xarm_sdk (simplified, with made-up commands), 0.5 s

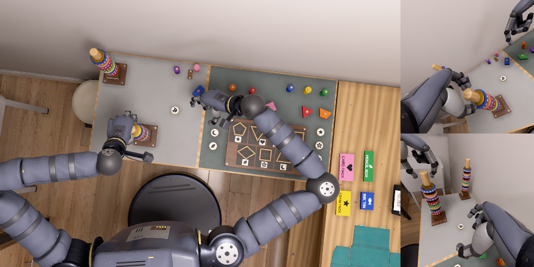R 485 -195 254, -31 39 -87, 78 62 0, 45, tips 14 5 121, 15 89 123, 7 43 74, -10 40 66, -21 39 59. L 446 39 304, 0 0 -100, -99 16 0, 38, tips 15 -20 124, 24 -73 125, 6 -73 125, -10 -40 66, -21 -39 60. Base. Camera 333 -174 1458, 7 -1 -100, -9 -100 0
right.set_servo_cartesian([484.6, -194.6, 254.0, -180.0, -29.8, 128.7])
right.set_gripper_position(402)
right.move_thumb(13.8, 5.4, 121.2)
right.move_index(15.3, 88.5, 122.5)
right.move_middle(6.6, 43.1, 74.3)
right.move_ring(-10.2, 40.4, 65.7)
right.move_little(-21.3, 39.0, 59.5)
left.set_servo_cartesian([446.4, 39.0, 304.3, 179.9, -0.1, -99.1])
left.set_gripper_position(340)
left.move_thumb(15.2, -20.1, 124.5)
left.move_index(23.9, -73.4, 125.0)
left.move_middle(6.1, -73.5, 125.5)
left.move_ring(-9.7, -40.0, 66.2)
left.move_little(-21.3, -39.4, 59.5)
base.move(0.0, 0.0, 0.0)

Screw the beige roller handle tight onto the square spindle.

right.set_servo_cartesian([484.8, -195.0, 253.9, -180.0, -29.8, 128.7])
right.move_thumb(13.7, 5.3, 121.2)
right.move_middle(6.6, 43.1, 74.4)
right.move_ring(-10.3, 40.5, 65.7)
right.move_little(-21.0, 38.9, 59.5)
left.set_servo_cartesian([447.3, 38.8, 304.7, 180.1, 0.1, -46.9])
left.set_gripper_position(339)
left.move_thumb(15.3, -20.0, 124.5)
left.move_index(23.9, -73.5, 125.0)
left.move_middle(6.2, -73.5, 125.4)
left.move_ring(-9.8, -39.8, 65.9)
left.move_little(-20.8, -39.5, 59.1)
